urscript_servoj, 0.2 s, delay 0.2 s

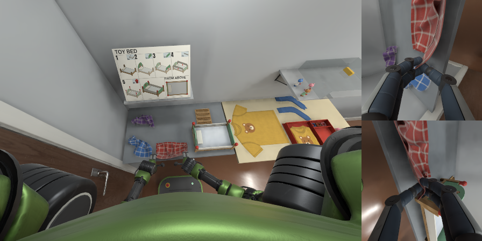R joints -51 -20 88 -4 -61 52, 328 -48 86, 73 4 -68, 68 -4 73, 0, tips 0 -6 146, 12 4 147, -12 5 148. L joints -18 -29 94 -2 -60 19, 324 179 84, 71 0 -71, -71 0 -71, 0, tips 0 3 146, 12 -7 148, -12 -2 146. Torso joints 836. Base. Camera 95 -3 1063, 47 -3 -88, -6 -100 0
servoj([-0.8827, -0.3531, 1.5384, -0.0668, -1.0655, 0.9157]) # right
rq_move(255) # right
set_thumb([0.000, -0.006, 0.146]) # right
set_index([0.012, 0.004, 0.147]) # right
set_middle([-0.012, 0.005, 0.148]) # right
servoj([-0.3066, -0.5107, 1.6379, -0.0301, -1.0451, 0.3267]) # left
rq_move(255) # left
set_thumb([0.000, 0.003, 0.146]) # left
set_index([0.012, -0.007, 0.148]) # left
set_middle([-0.012, -0.002, 0.146]) # left
set_torso([0.836])
set_base([0.000, 0.000, 0.0000])

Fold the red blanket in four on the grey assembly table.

servoj([-0.8129, -0.3910, 1.7482, -0.0454, -1.2409, 0.8295]) # right
set_thumb([0.000, 0.012, 0.136]) # right
set_index([0.012, -0.010, 0.140]) # right
set_middle([-0.012, -0.012, 0.140]) # right
servoj([-0.2748, -0.5490, 1.8412, -0.0275, -1.1971, 0.2893]) # left
set_thumb([0.000, -0.015, 0.136]) # left
set_index([0.012, 0.010, 0.140]) # left
set_middle([-0.012, 0.009, 0.140]) # left
set_base([0.000, 0.000, 0.0001])
